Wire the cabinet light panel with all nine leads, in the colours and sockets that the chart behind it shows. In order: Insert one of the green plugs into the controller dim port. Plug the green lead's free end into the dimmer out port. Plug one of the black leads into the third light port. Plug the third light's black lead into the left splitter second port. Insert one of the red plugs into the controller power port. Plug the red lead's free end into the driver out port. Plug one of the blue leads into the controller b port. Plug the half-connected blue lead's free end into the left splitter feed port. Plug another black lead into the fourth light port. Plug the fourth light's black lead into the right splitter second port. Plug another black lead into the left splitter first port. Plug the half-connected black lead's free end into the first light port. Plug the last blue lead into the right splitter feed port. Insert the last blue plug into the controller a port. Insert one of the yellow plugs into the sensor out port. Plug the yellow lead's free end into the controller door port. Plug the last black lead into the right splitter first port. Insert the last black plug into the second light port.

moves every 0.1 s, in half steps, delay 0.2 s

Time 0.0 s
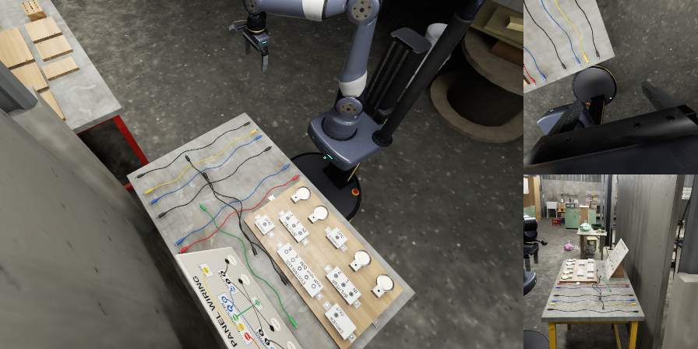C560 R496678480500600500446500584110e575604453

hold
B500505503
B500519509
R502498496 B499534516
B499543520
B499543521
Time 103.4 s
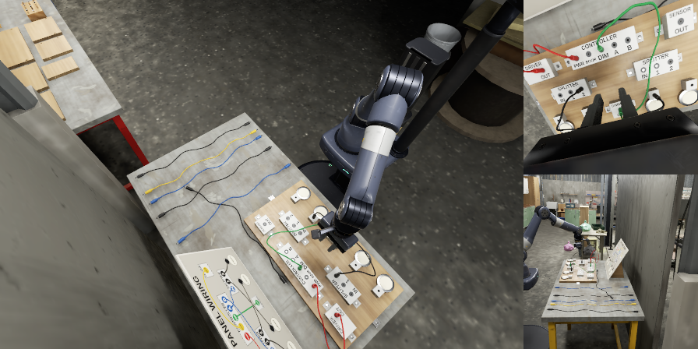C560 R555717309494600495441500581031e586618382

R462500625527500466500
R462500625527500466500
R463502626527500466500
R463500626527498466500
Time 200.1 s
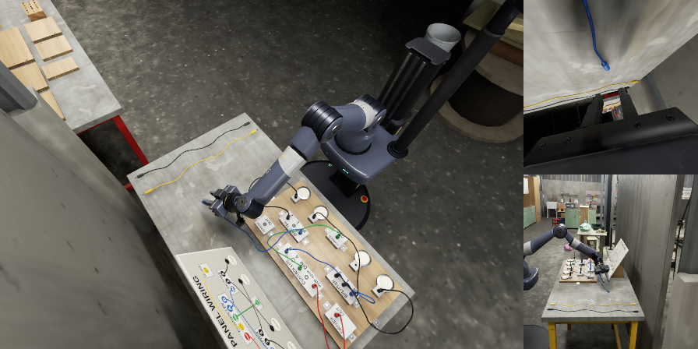C560 R452737355430559540449497414031e545649377

R493520504
R498510504
hold
hold
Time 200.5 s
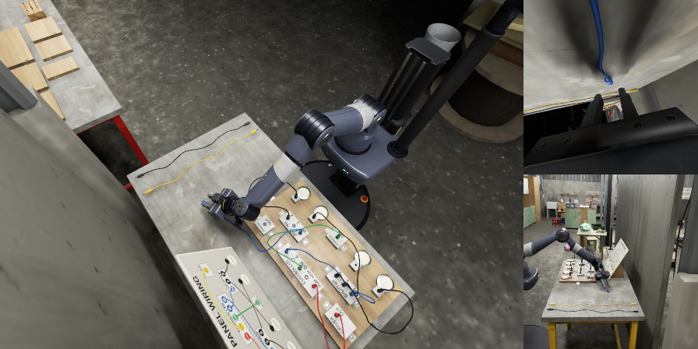C560 R449745356428558539452500412031e541656376

R501498502
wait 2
R494510501501500502492
R488520502
R490524503501500502500
R498520504
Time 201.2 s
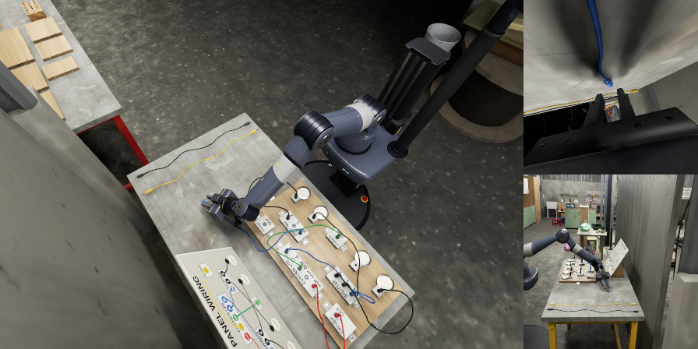C560 R448747356428557539452500412023e541657376

R501518502
R500510500
R501504502
hold
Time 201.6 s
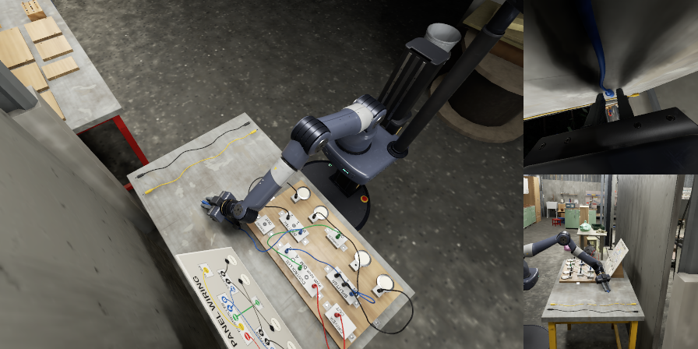C560 R447751357428557539452500412023e539662375

hold
R501500502500500500477
hold
hold
hold
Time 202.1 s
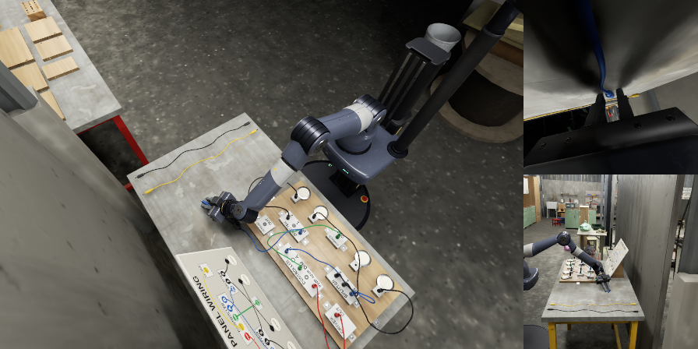C560 R447751357427557539452500412021e539662375

hold
hold
R501476502498500501500
R504448500497500502500
R511420496486504503500
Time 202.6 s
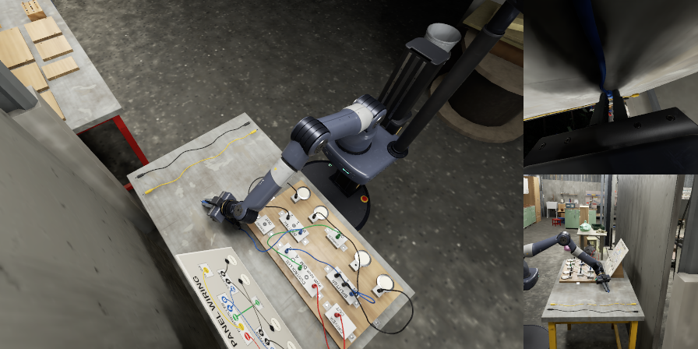C560 R447751357428557539452500412010e539662375

R519408489475510505500
R527392483463516507500
R537392477454518508500
R555406464447522507500
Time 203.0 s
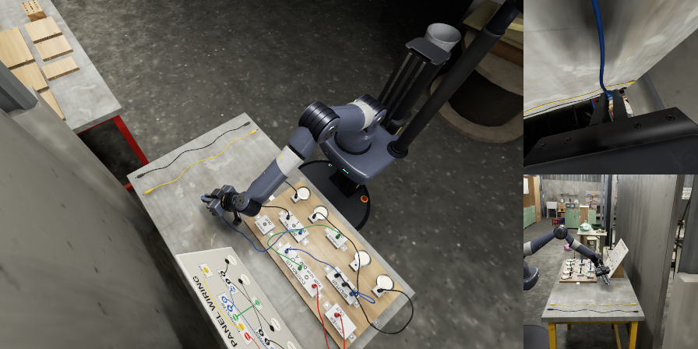C560 R449736355427558536450490414010e543650378

R570424453443524505500
R578450447444526502500
R581466445444528499500
R580482443446528498500
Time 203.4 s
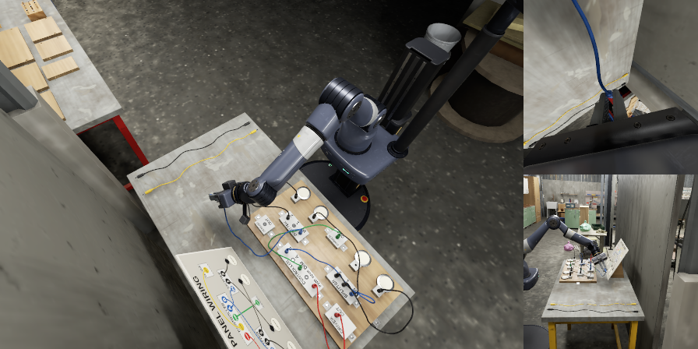C560 R462715346429567521437453438011e555633383

R579490444445528497500
R580496446446530494500
R580496446445532492500
R578498447447532488500
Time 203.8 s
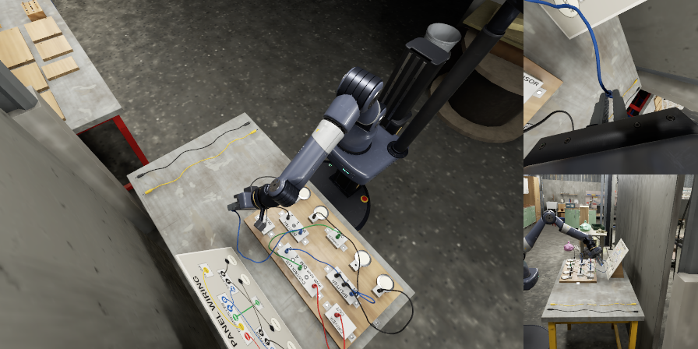C560 R480711333433574507427436476011e565625384

R581500445446534487500
R581500445448534486500
R582500442449534483500
R582498442452534481500
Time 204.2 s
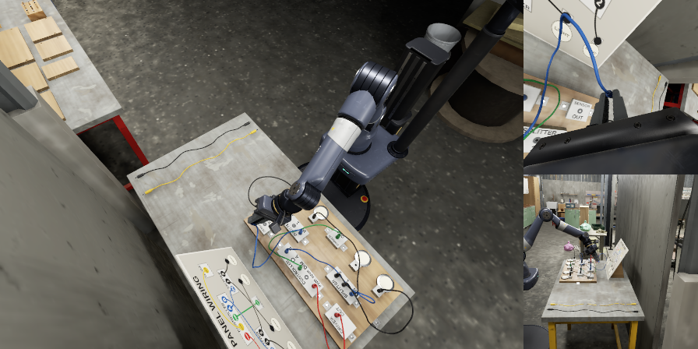C560 R497711321440579493421442520011e573621385

R587500439453536478500
R593504433455536477500
R594514435457536476500
R573546454462532478500
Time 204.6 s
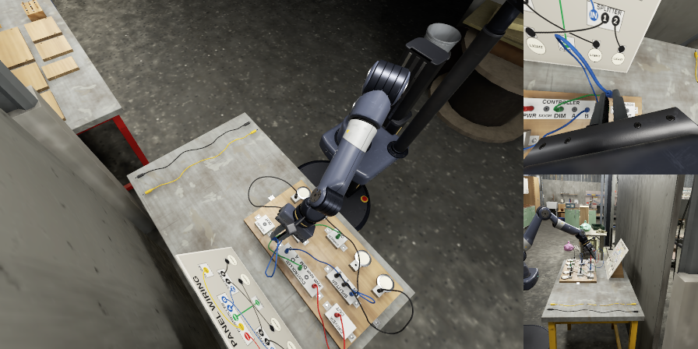C560 R513711309446582481424463554011e580619384

R549578477468526479500
R528588496479516487500
R517584506489508493500
R509560508
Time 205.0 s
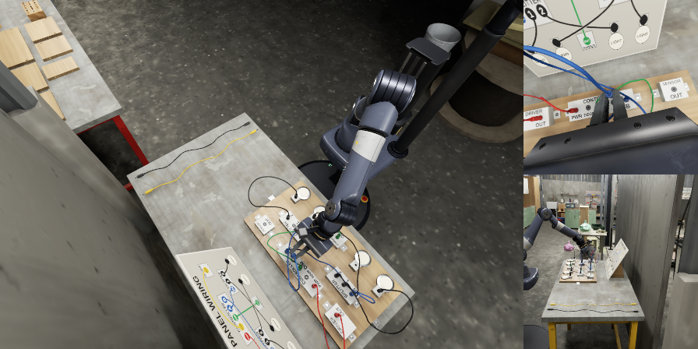C560 R530724298454583468438496578011e583621379

R505542509499502498500
R503520505
R502510503
hold
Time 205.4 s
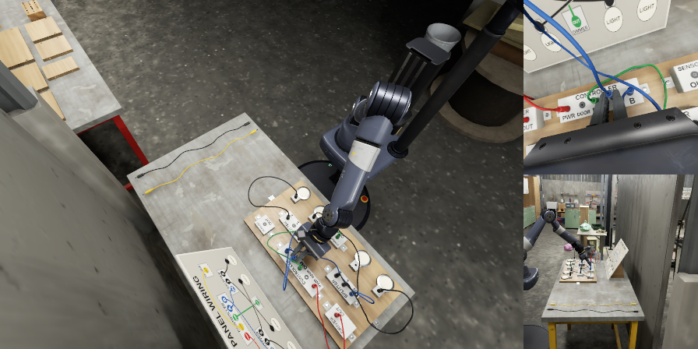C560 R532735299455583467440500580011e581625374

R499500503
hold
hold
hold
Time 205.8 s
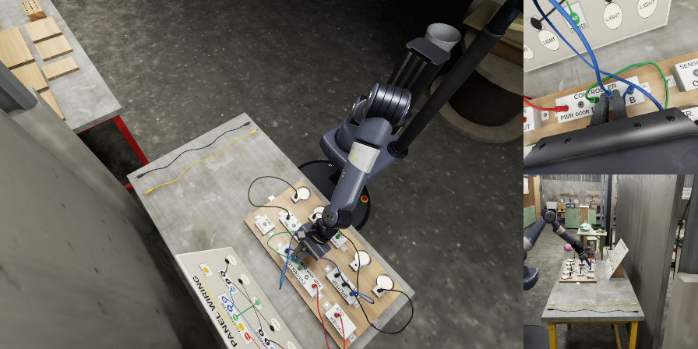C560 R532737299456583467440500580011e581626373

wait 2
R499502503
R499504503
R500506504
R502508503
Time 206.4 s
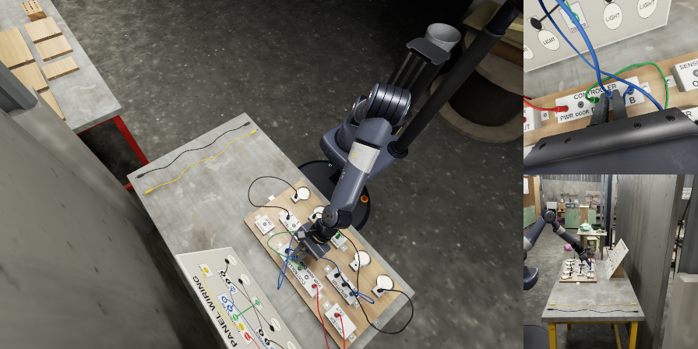C560 R532737299455583467440500580011e581626373

R501512502
R498514501
R498518501
R498524501
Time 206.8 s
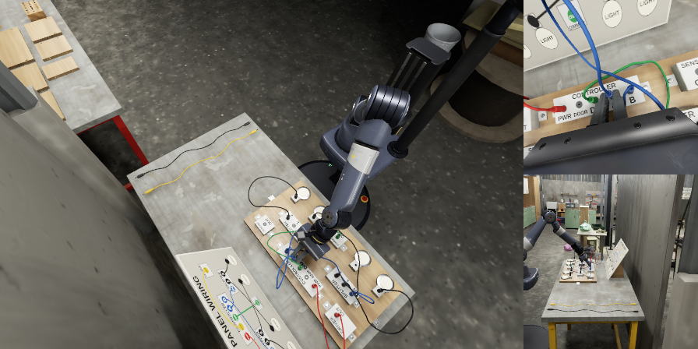C560 R532739299455583467440500580011e581627372

R497528499
R496532500
R495526498
R496522500501500497500
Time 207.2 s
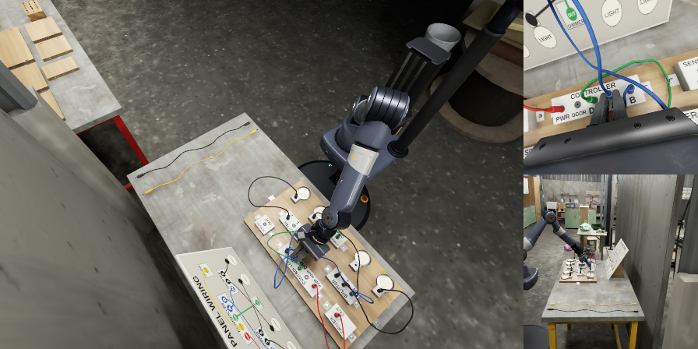C560 R532740299455583466440500580010e580628371

R498512501
R501500502
R501496502
hold
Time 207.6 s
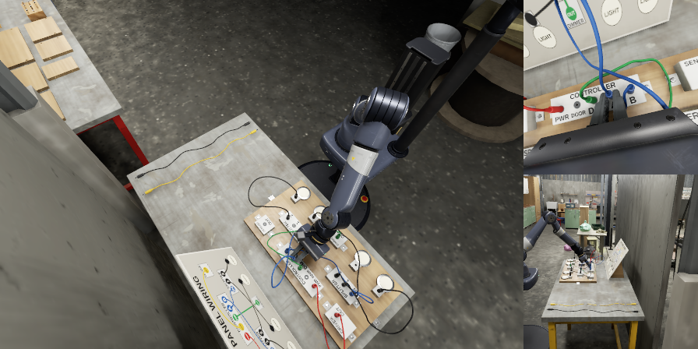C560 R532740299455582466440500580010e580628371

hold
hold
hold
hold
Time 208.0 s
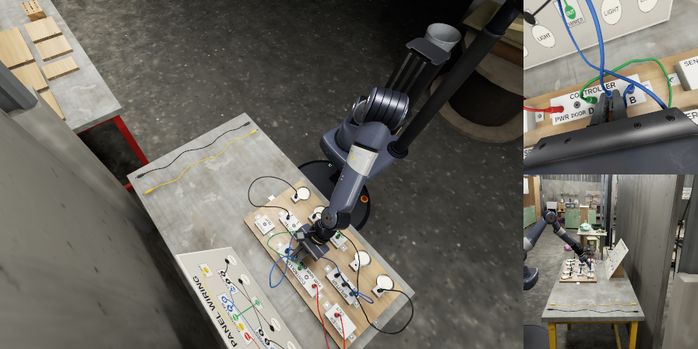C560 R532740299455583467440500580010e580628371

hold
hold
R501496502500498500512
hold
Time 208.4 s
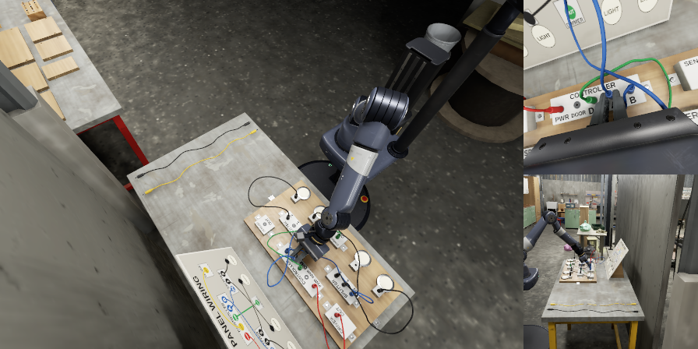C560 R532740299455583467440500580010e580628371

hold
hold
hold
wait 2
R500496504
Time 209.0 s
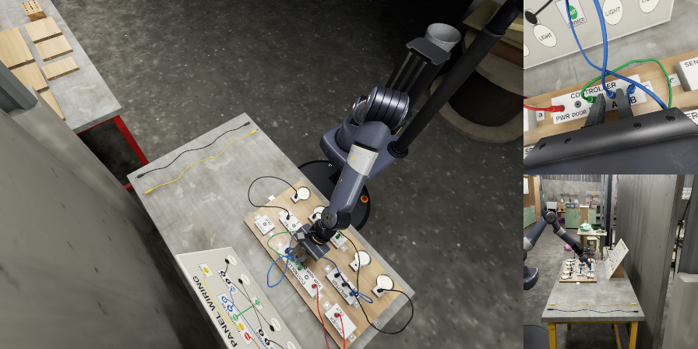C560 R532740299456583466439500580022e580628371

R506478510
R514456517
R519428526502502496500
R513412536507502492500
R494422566512500484500
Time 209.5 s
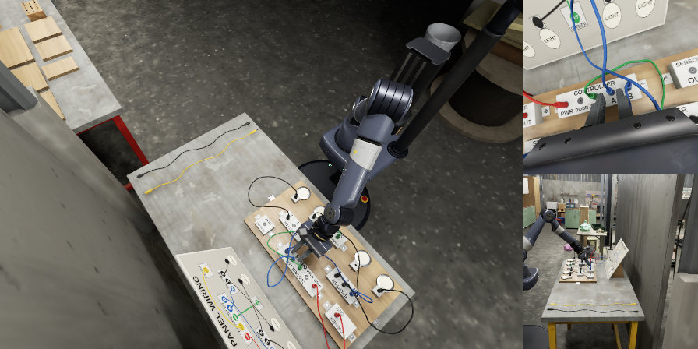C560 R534734301456583467440500580022e582624374

R475444597514498480509
R464466615517500477500
R463484622520500475500
R461496623522500474500
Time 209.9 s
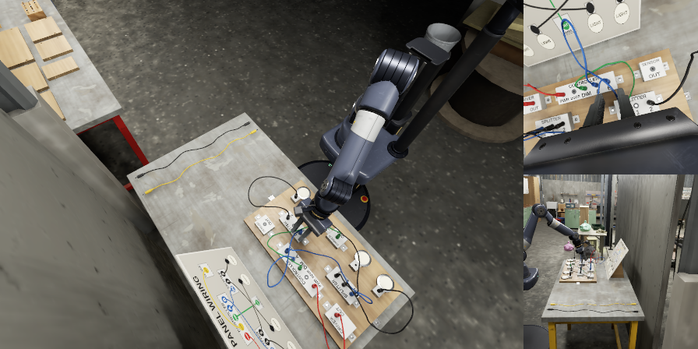C560 R532719317466591474440500580030e584614390

R458500625521500472500
R457500628523500471500
R459500627526500469500
R459500627525500467500
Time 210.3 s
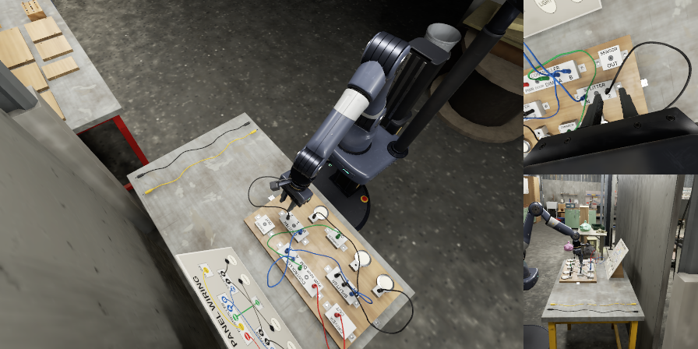C560 R523717344486598488439500580031e580611401

R458502625525500467500
R459502627528500468500
R457502628530500467500
R457500628528500468500
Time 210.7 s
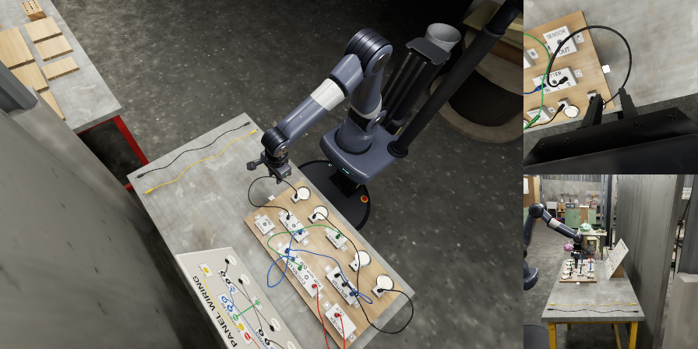C560 R516717367507600504439501579031e571613406

R459500627526500469500
R459500627526500469500
R459502627526500469500
R460504628526500469500
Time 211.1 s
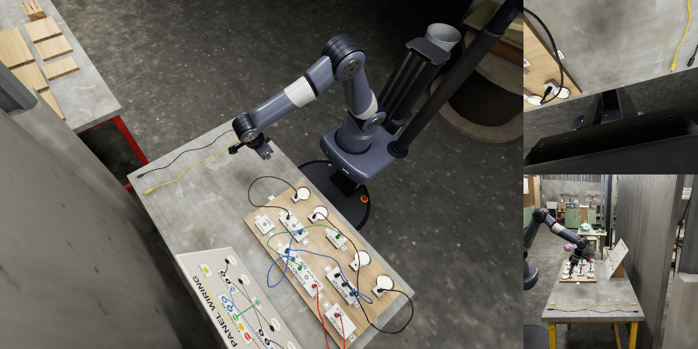C560 R507717394530593522439501579031e557619409

R459508627525500472500
R460516624525500475500
R463530617521498477500
R469556600520498479500
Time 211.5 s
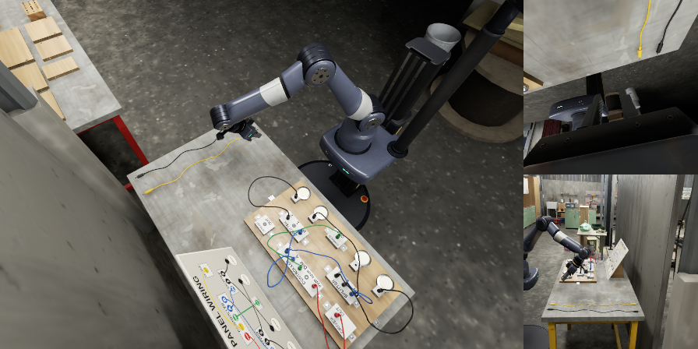C560 R498718421550578537439502580031e541630415

R476582580519500480500
R490592556514500485500
R504584535510498490500
R512562521
